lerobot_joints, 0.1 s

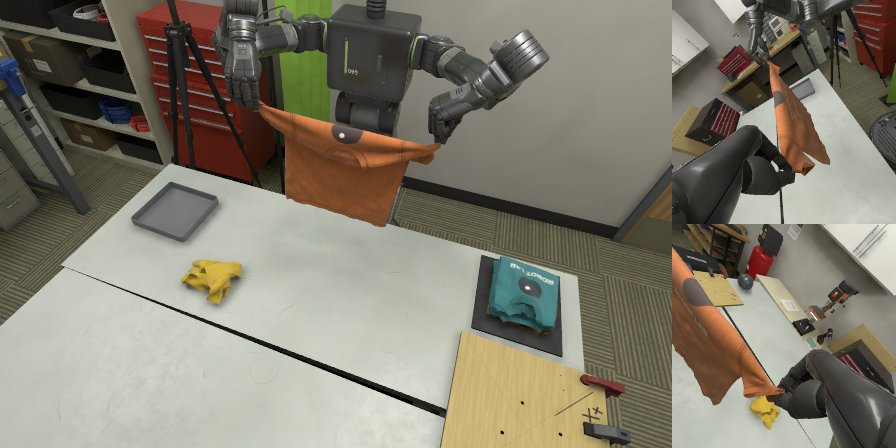R joints 96 26 -52 75 69 -96 19, 572 -131 533, 0 0 -100, 91 41 0, 0, tips 14 41 125, 19 54 126, 5 48 126, -13 47 122, -27 49 110. L joints 100 35 -46 43 94 -113 -57, 542 316 532, -1 0 -100, -24 97 0, 0, tips 15 -39 126, 17 -52 126, 6 -45 63, -10 -43 56, -22 -41 51. Torso joints 352. Base. Camera 1313 341 1026, -65 -22 -73, -35 94 2
{"right_j1.pos": 96.1, "right_j2.pos": 25.5, "right_j3.pos": -51.7, "right_j4.pos": 74.9, "right_j5.pos": 69.0, "right_j6.pos": -96.0, "right_j7.pos": 18.8, "right_grip.pos": 0, "right_thumb_x.pos": 14.5, "right_thumb_y.pos": 41.5, "right_thumb_z.pos": 124.9, "right_index_x.pos": 18.6, "right_index_y.pos": 54.3, "right_index_z.pos": 126.2, "right_middle_x.pos": 4.5, "right_middle_y.pos": 47.6, "right_middle_z.pos": 126.0, "right_ring_x.pos": -12.8, "right_ring_y.pos": 46.7, "right_ring_z.pos": 122.1, "right_little_x.pos": -27.2, "right_little_y.pos": 49.2, "right_little_z.pos": 109.5, "left_j1.pos": 100.2, "left_j2.pos": 34.6, "left_j3.pos": -46.1, "left_j4.pos": 42.6, "left_j5.pos": 93.8, "left_j6.pos": -113.0, "left_j7.pos": -56.5, "left_grip.pos": 0, "left_thumb_x.pos": 14.7, "left_thumb_y.pos": -39.2, "left_thumb_z.pos": 125.6, "left_index_x.pos": 16.6, "left_index_y.pos": -51.5, "left_index_z.pos": 125.7, "left_middle_x.pos": 6.4, "left_middle_y.pos": -45.1, "left_middle_z.pos": 62.8, "left_ring_x.pos": -10.4, "left_ring_y.pos": -42.6, "left_ring_z.pos": 56.0, "left_little_x.pos": -21.8, "left_little_y.pos": -41.4, "left_little_z.pos": 51.0, "t1.pos": 352.0, "forward.pos": 0.0, "left.pos": 0.0, "turn_left.pos": 0.0}

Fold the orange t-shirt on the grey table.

{"right_j1.pos": 96.1, "right_j2.pos": 25.8, "right_j3.pos": -51.6, "right_j4.pos": 75.1, "right_j5.pos": 69.1, "right_j6.pos": -96.1, "right_j7.pos": 18.8, "right_grip.pos": 0, "right_thumb_x.pos": 19.3, "right_thumb_y.pos": 75.0, "right_thumb_z.pos": 107.9, "right_index_x.pos": 19.7, "right_index_y.pos": 33.9, "right_index_z.pos": 117.2, "right_middle_x.pos": 5.5, "right_middle_y.pos": 37.6, "right_middle_z.pos": 119.8, "right_ring_x.pos": -12.8, "right_ring_y.pos": 47.5, "right_ring_z.pos": 122.0, "right_little_x.pos": -27.1, "right_little_y.pos": 49.2, "right_little_z.pos": 109.5, "left_j1.pos": 100.2, "left_j2.pos": 34.6, "left_j3.pos": -46.0, "left_j4.pos": 42.9, "left_j5.pos": 93.9, "left_j6.pos": -113.0, "left_j7.pos": -56.2, "left_grip.pos": 0, "left_thumb_x.pos": 18.9, "left_thumb_y.pos": -74.5, "left_thumb_z.pos": 108.5, "left_index_x.pos": 23.3, "left_index_y.pos": -19.7, "left_index_z.pos": 108.2, "left_middle_x.pos": 6.4, "left_middle_y.pos": -44.6, "left_middle_z.pos": 63.1, "left_ring_x.pos": -10.6, "left_ring_y.pos": -42.2, "left_ring_z.pos": 56.1, "left_little_x.pos": -21.3, "left_little_y.pos": -41.2, "left_little_z.pos": 51.1, "t1.pos": 352.0, "forward.pos": 8.2, "left.pos": 48.1, "turn_left.pos": -0.3}
